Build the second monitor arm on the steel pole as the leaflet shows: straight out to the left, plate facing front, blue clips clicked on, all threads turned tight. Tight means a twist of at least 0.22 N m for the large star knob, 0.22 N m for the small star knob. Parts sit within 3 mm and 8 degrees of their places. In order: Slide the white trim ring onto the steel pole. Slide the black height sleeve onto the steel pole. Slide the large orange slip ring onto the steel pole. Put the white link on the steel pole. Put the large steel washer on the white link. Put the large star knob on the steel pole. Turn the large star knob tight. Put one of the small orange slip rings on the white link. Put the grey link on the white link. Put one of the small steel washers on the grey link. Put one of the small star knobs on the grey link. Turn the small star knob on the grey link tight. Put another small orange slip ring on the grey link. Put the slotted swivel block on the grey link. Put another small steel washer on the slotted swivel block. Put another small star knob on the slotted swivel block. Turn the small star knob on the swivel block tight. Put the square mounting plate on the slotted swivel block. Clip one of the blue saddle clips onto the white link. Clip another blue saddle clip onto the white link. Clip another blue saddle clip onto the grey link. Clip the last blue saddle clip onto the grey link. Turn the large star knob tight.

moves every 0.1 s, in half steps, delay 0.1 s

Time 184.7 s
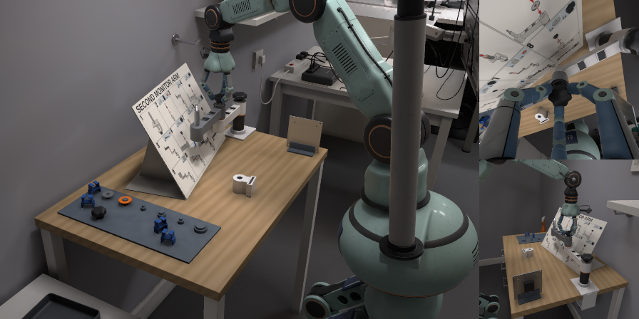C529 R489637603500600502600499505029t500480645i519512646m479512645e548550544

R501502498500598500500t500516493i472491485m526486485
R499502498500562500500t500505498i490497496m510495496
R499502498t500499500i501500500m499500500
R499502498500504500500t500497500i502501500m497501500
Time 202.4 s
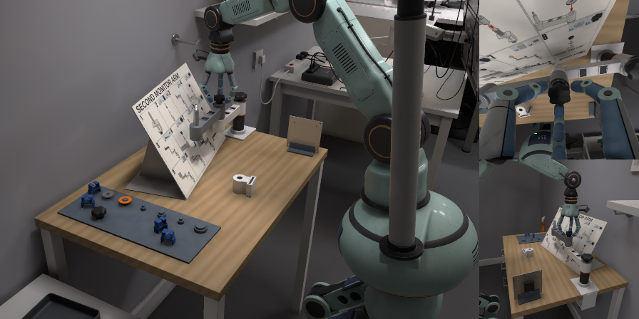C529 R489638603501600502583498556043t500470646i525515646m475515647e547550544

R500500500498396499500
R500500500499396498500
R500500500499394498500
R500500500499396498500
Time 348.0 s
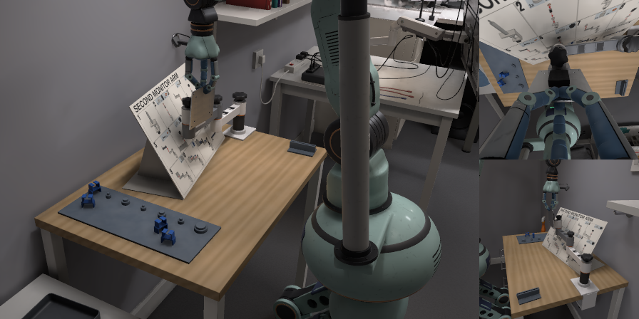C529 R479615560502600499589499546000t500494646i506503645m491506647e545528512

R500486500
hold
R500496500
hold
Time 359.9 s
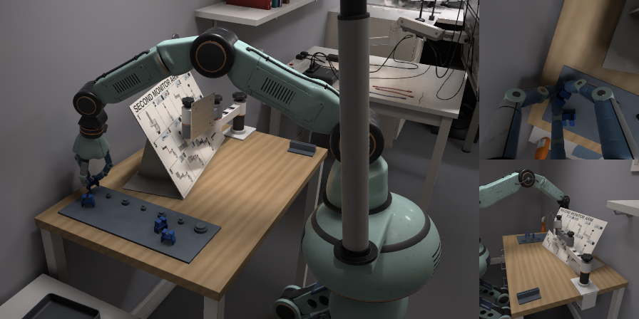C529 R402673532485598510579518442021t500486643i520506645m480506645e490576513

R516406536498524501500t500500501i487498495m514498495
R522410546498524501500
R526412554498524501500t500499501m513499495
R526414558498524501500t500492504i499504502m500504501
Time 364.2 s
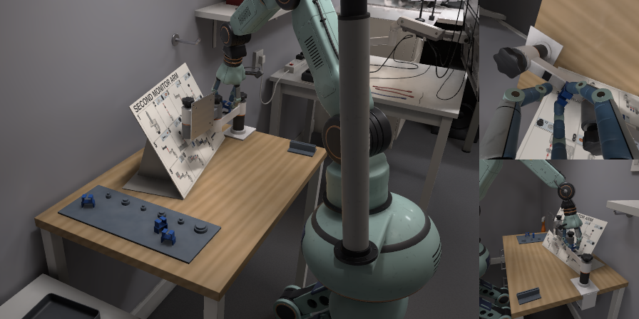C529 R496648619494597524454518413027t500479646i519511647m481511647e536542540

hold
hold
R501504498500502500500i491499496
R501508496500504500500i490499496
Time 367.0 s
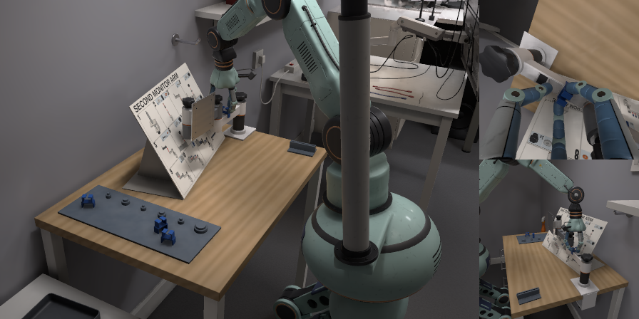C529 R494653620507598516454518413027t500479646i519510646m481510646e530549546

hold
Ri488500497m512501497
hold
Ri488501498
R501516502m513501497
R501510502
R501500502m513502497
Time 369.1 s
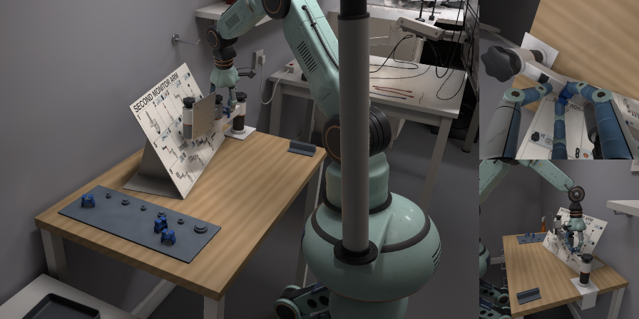C529 R495652620508598516454518413028t500479646i519512647m481512647e531549546

R501504498t500494500i492498494m508498494
Rt500492500i494500495m505500495
Ri496501495m504501495
R500500500i496502497m504501497
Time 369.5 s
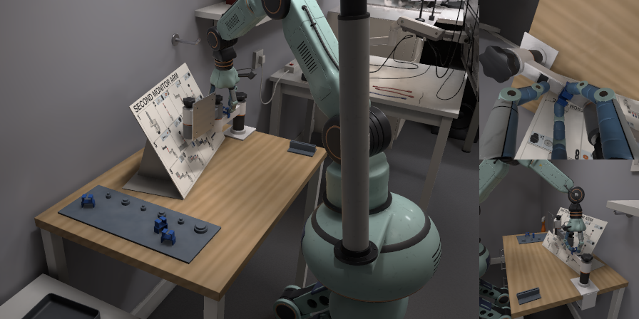C529 R495653620508598516454518413032t500473647i520511645m480512645e530549546

Ri497502498m503501498
Ri498502499m502501499
Ri499502500m501501500
Ri500502501m500502501
Ri500502501m499502501
Ri501502501m498502501
Ri501501502m498501502
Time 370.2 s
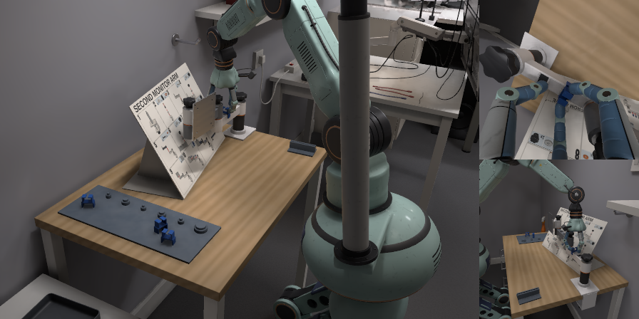C529 R495653620508598516454518413037t500471646i521515645m479514645e530549546

Ri502501502m497500502
Ri503500501m497500501
hold
Ri502499500
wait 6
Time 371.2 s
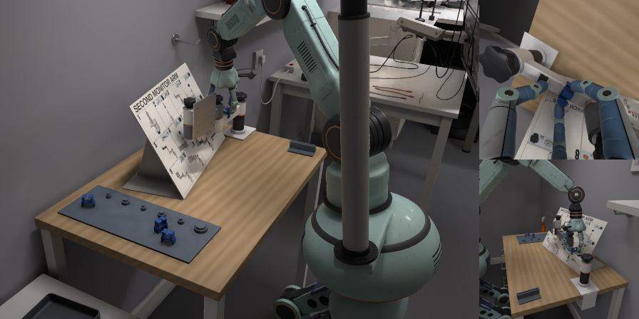C529 R495653620508598516454518413042t500471646i525514646m475515646e530549546

hold
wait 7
R501474498500504500500
R497448495498512499500
R493426481498520501500
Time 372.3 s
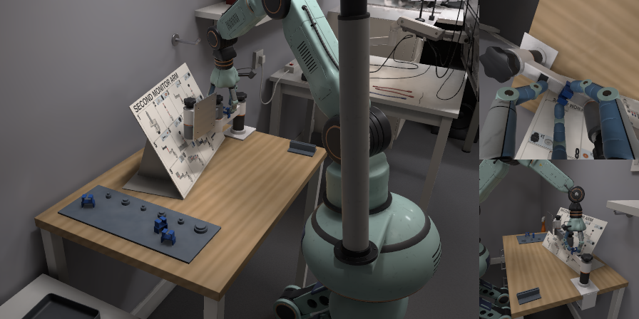C529 R495649620508598516452518414042t500471646i525514646m475515646e531548545

R488414463496528501500
R482416442496530499500
R476428428496532499500
R470440418494532498500
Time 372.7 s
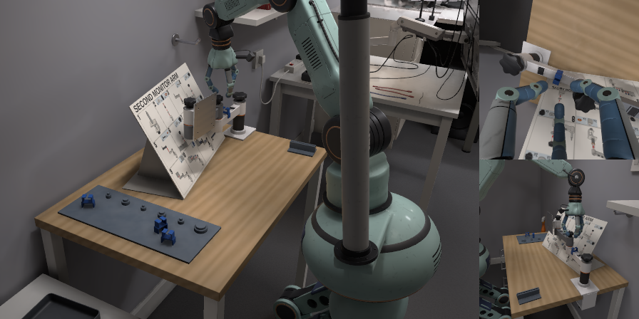C529 R492632610511599512435516425042t500471646i525514646m475515646e534541535

R468450411494532498500
R467458409496532499500
R465462406496532499500
R466466404495532496500
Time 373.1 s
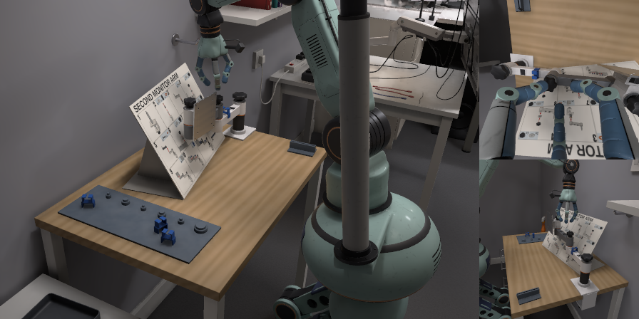C529 R486622593513599507421515441042t500471646i525514646m475515646e535537528

R464470404495532496500
R464476404495532496500
R465482402495534496500
R466494398497534495500
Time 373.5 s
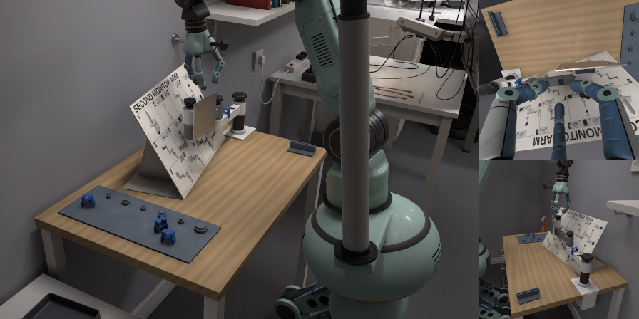C529 R477615569517599501408516464042t500471646i525514646m475515646e535533519

R468508397497532495500
R473526400497532495500
R479544404495532494500
R483558411497532495500
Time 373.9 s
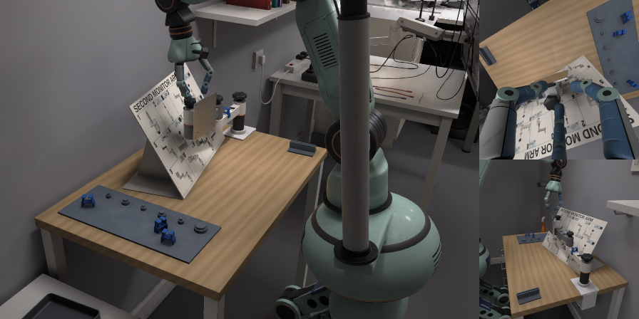C529 R472616550519598496403519484042t500471646i525514646m475515646e534533515

R483566416498532493500
R483570418498532493500
R484570420498532493500
R486570423498532493500
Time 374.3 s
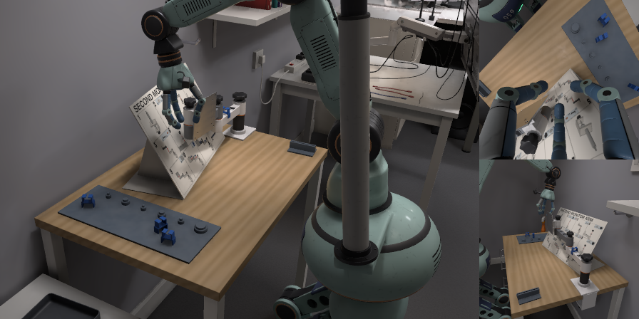C529 R468632529523597490404524511042t500471646i525514646m475515646e528536512

R484572420500532494500
R482572420500530494500
R481570423500530492500
R481570423500532492500
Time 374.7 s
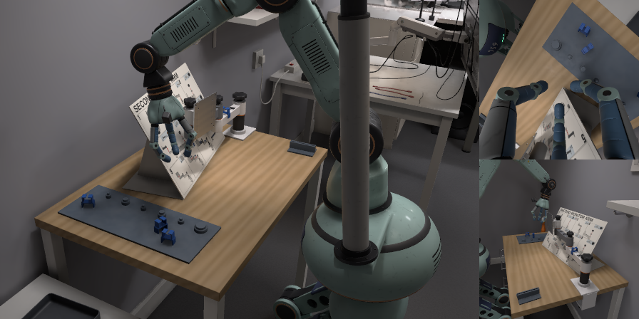C529 R465645513525596485409529530042t500471646i525514646m475515646e521539510

R481572423500530492500
R482568428500528492500
R484566435500528492500
R489554453499520496500
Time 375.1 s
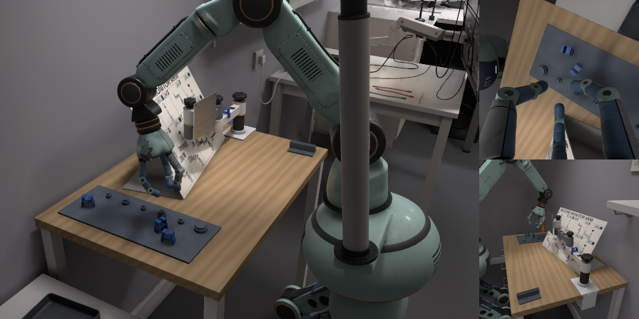C529 R461661497528594480421535550042t500471646i525514646m475515646e510547506

R492540471499512498500
R496528486
R499520496500502500500
R500510500
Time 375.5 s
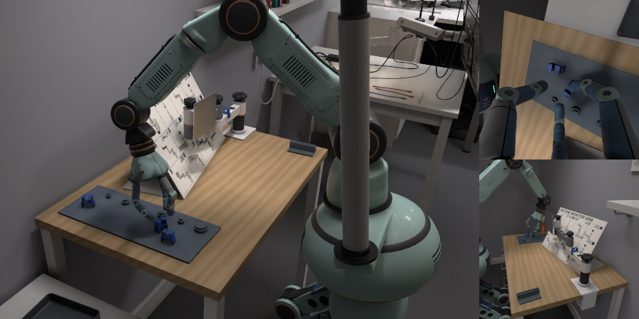C529 R459670489529593477428537558042t500471646i525514646m475515646e504553504

hold
hold
hold
hold
R502510501
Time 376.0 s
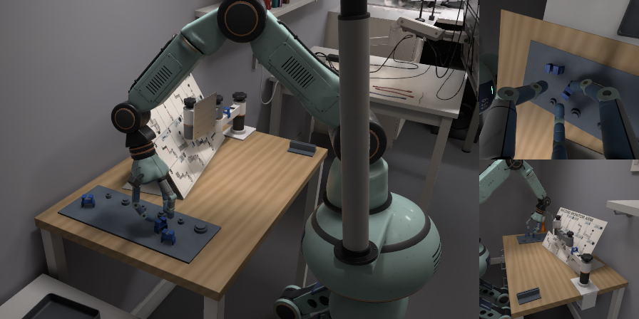C529 R459672489529593477428537559042t500471646i525514646m475515646e503554504

R502518501
R502522501
R502520501
R500516500499500502500
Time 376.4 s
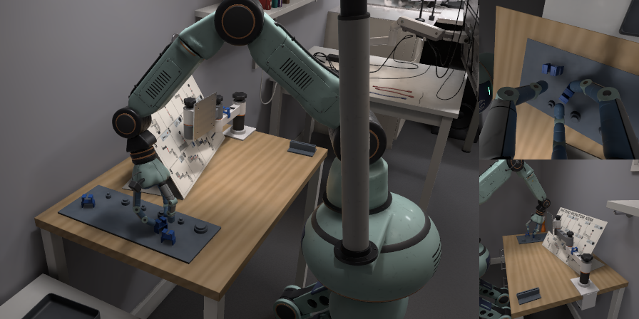C529 R459676489529593477428537559042t500471646i525514646m475515646e502555504

R500512500
hold
hold
Rt500505500i496498500m503498500
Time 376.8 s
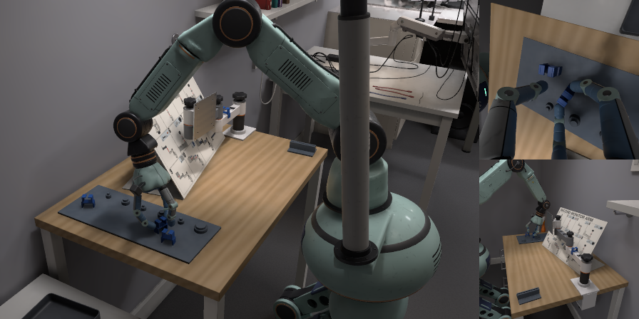C529 R459678489528593476428537559042t500471646i525514646m475515646e501556505

hold
Rt500505500m503498500
Rt500504500i496498500m503498500
Rm503498500
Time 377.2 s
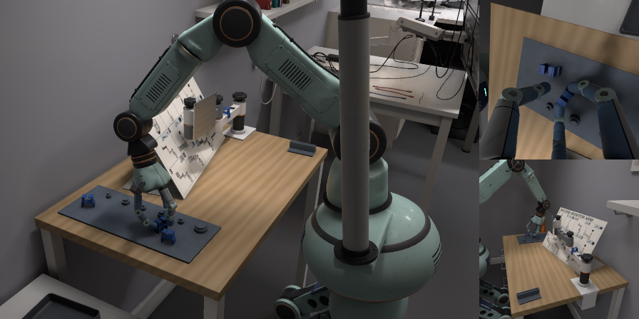C529 R459678489528593476428537559033t500476646i521512646m478513646e501556505

Ri498499500m501499500
Rt500504499i495497498m505497498
Rt500506497i491495496m509495496
hold
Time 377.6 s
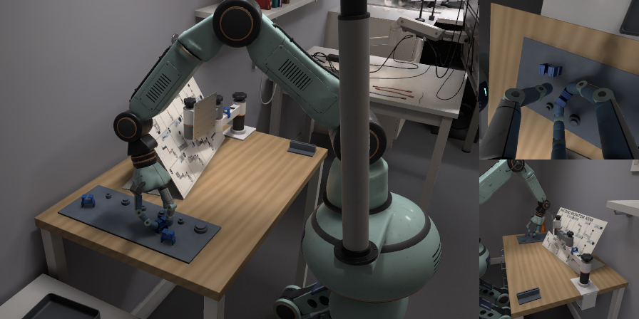C529 R459677489528593476428537559027t500480646i519510646m480511646e501556505

Rt500497501i499501501m502501501
Ri499503501
Ri499503501
Ri498502500
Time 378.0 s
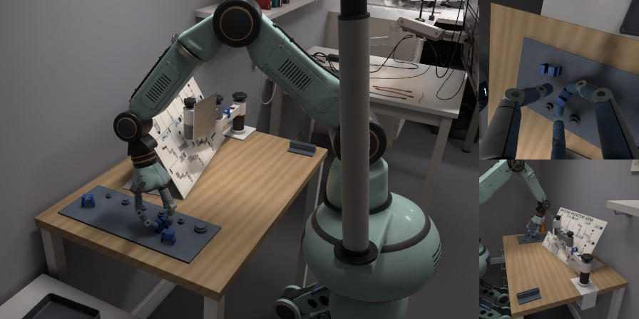C529 R459678489528593476428537559028t500480646i520511647m480511647e501556505

Rm503500500
R500498500
R503482503500502500500i497501499m504500499
R510466509500504500500
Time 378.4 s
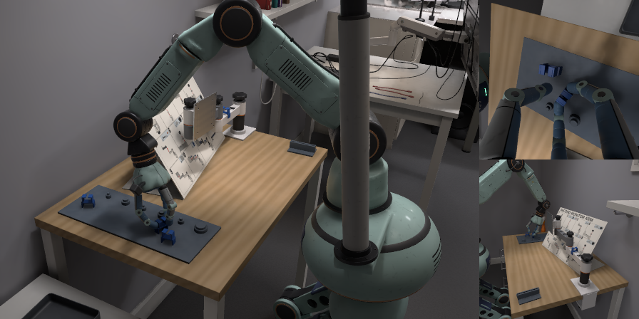C529 R460677489528593476428537559029t500479646i520512647m480511648e501556505

R527456527498512499500i497500499
R544452547498518501500i496499499m504499499
R557448561498522501500
R565446568498526501500m505499499
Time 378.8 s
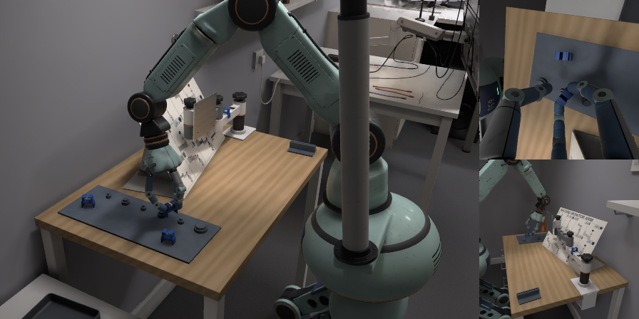C529 R468666498524593472435537567029t500479646i520512647m480511647e513545509

R568448573499526502500i495498498m505499498
R566452574499526502500
R564454580500526500500m505499498
R563458582498526499500i494499498m505499498
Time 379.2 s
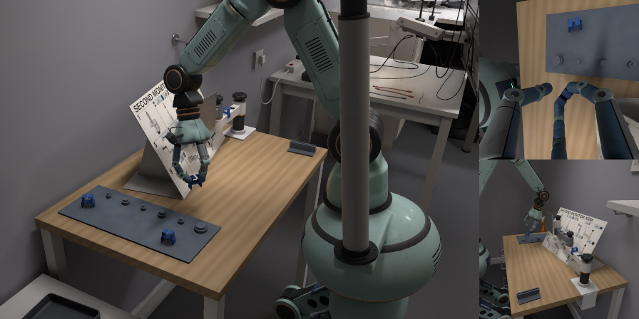C529 R483655515515593467450536578028t500479646i520511647m481511647e530535514

R560464585498524501500i494499498
R557470590499524502500
R553474595500526500500m505499498
R548478598500526500500i493499498
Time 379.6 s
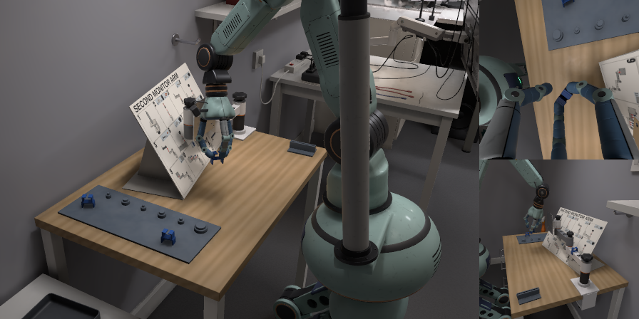C529 R494648531507593463463537585028t500479646i520511647m481511647e538531516

R541480600502526501500
R537480605501526502500m506499498
R533474606501526502500i493499498
R529468605500526500500
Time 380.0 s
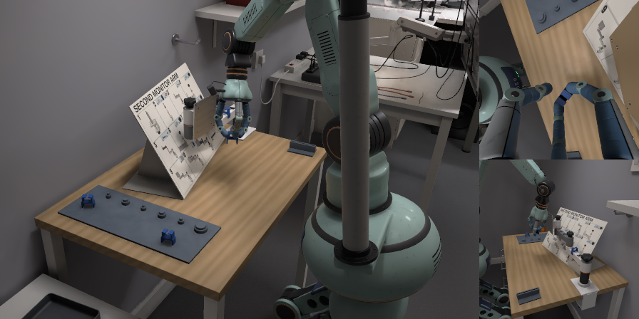C529 R503643553498592462480537591028t500479646i519511647m480511647e543531521

R522468602500526500500
R514472607501526502500
R507480609501526502500i493499498m507499498
R501490607501524502500
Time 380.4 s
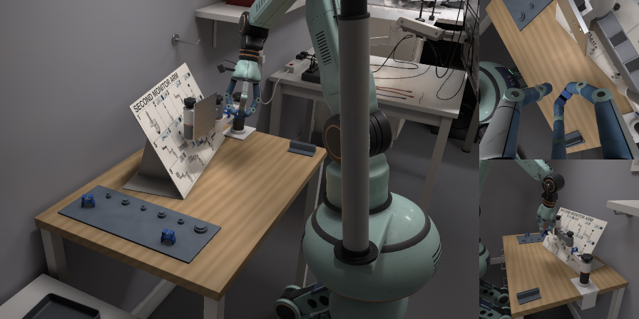C529 R506637576489592463498537593028t500479646i519511647m480511647e544534530

R495500609501526502500
R488508609501526502500i492499497
R484516608503526503500m508499497
R481522605503526503500
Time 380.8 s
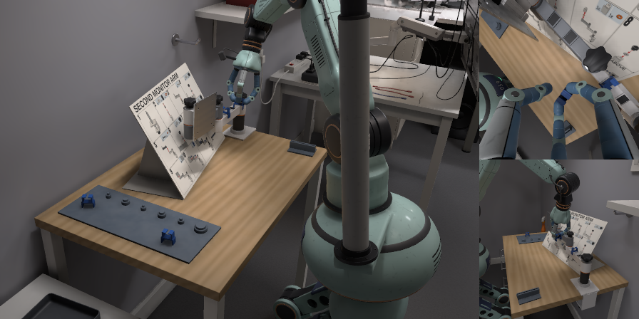C529 R504637603479592467518537591027t500479646i519511647m480511647e543545549

R480524601503526503500
R480528594503524503500
R483528570501520502500
R489528545501514502500
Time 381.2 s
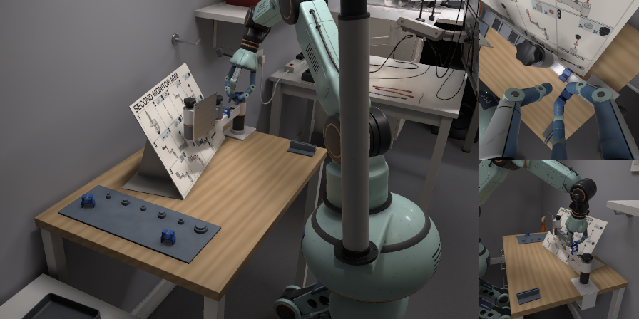C529 R500643622473592471533537587027t500479646i519511647m481511647e542558562

R494524521
R498520506m509499497
R498512499i492499497
hold
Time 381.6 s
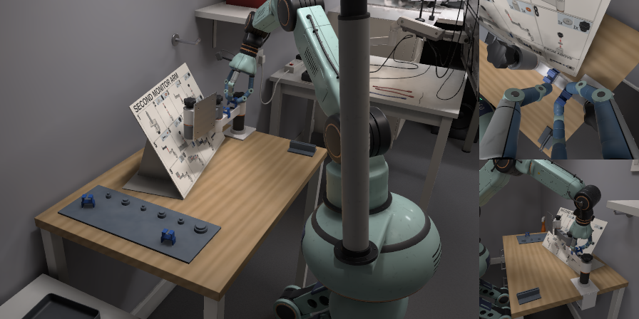C529 R499647625471592473535536586027t500479646i519511647m481511647e541560564

R500500500i491500497
hold
hold
hold
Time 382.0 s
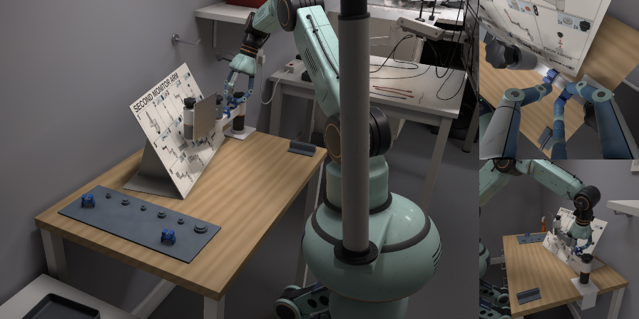C529 R499647625471592473535536586027t500479646i519511647m481511647e541560564

R501504502m510499497
R503510505502500501500
R503512505
R499512502
R498508501i491499497
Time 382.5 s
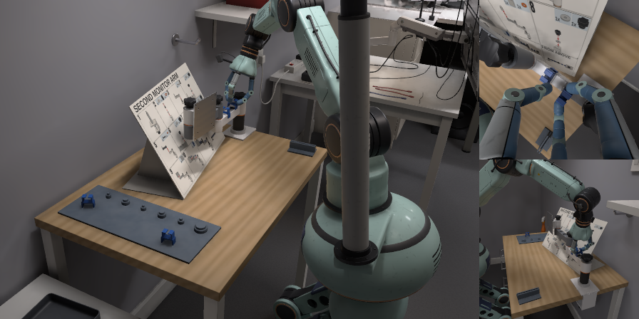C529 R500648626471592474535536587027t500479646i519511647m481511647e542561565

R495504503
R495500503497502495500
R495500503495502488500m511499496
R493502502494500486500
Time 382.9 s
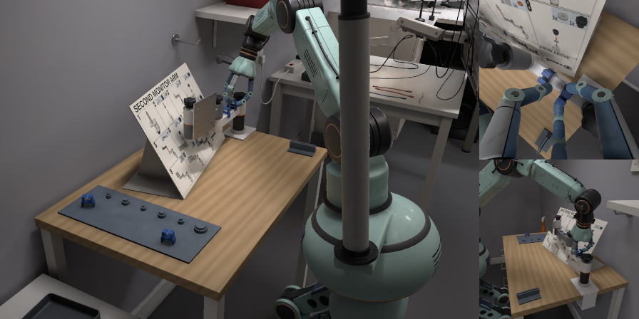C529 R499650626472592473536536586027t500479646i519511647m481511647e541562566

R493502502493500488500
R495502503495500488500i490499497
R496502501495500490500
R498504501495500494500
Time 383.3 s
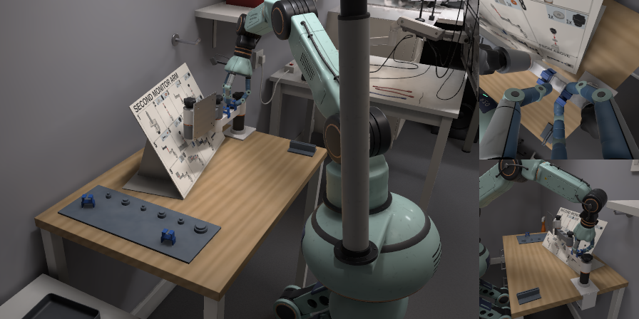C529 R498650627481593469540536585027t500479646i519511647m481511647e538567568

R500506500
hold
hold
hold
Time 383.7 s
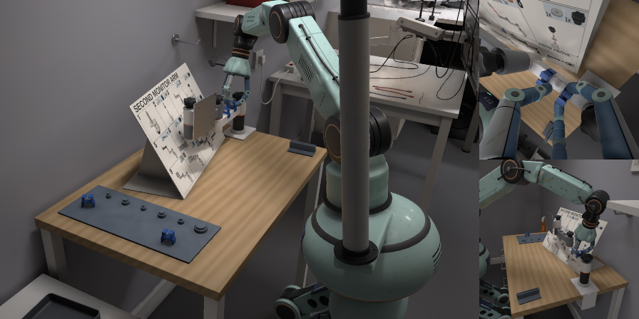C529 R498651627484593467540537584027t500479646i519511647m481511647e537570569

hold
Ri489498496m511498496
hold
hold
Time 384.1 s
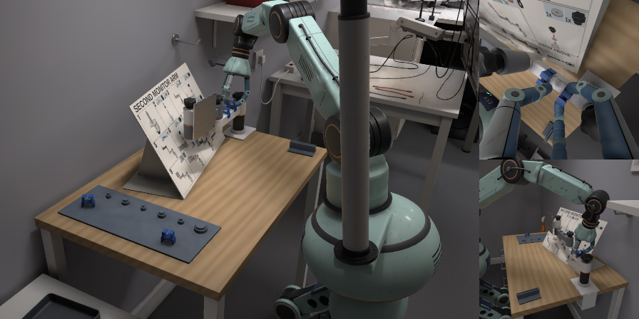C529 R498651627484593467540537584027t500479646i519511647m481511647e537570569

hold
R500506500501498498500
R500510500
R500514500i488498496
R500516500m512498497
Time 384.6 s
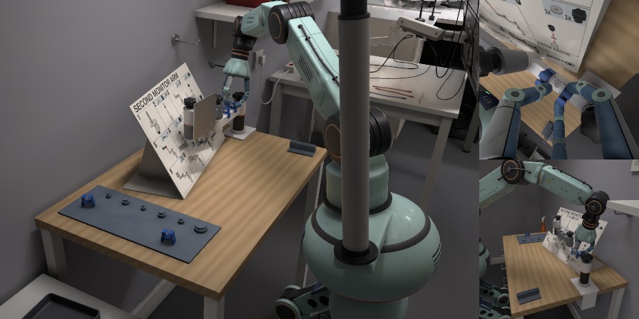C529 R498652627485593467540536584027t500479646i519510647m481510646e537570569

R500518500m512499497
R501522498
R499522498m512502497
Ri488503497
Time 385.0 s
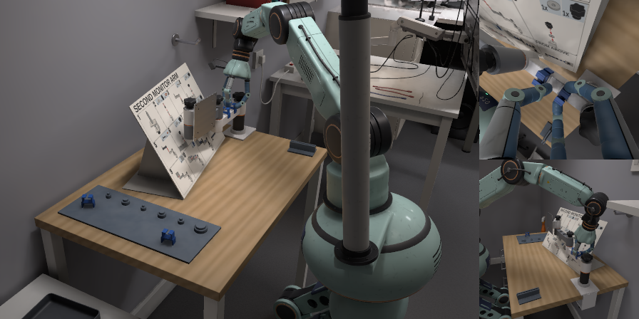C529 R498653627485594468540535585025t500479646i519507646m482507645e537570569

Rm511504498
Ri488504497m511505498
Ri488505498m511506499
Ri487506498
R497512497m511507499
R497506497i487507498m511508499
R499500498i487507498
R500494500
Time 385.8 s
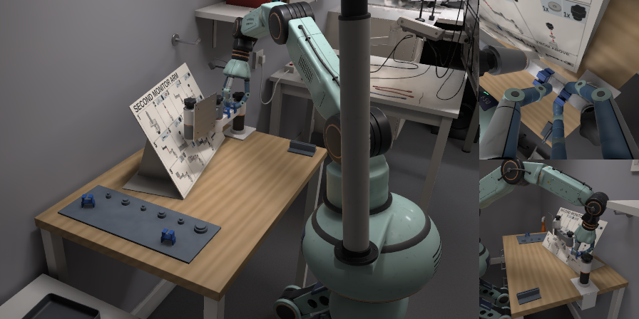C529 R498653627485594468540535585026t500479646i519509646m481509646e537570569

R500492500m511505498
R499490502
Rm512502496
Ri487500495m512500495
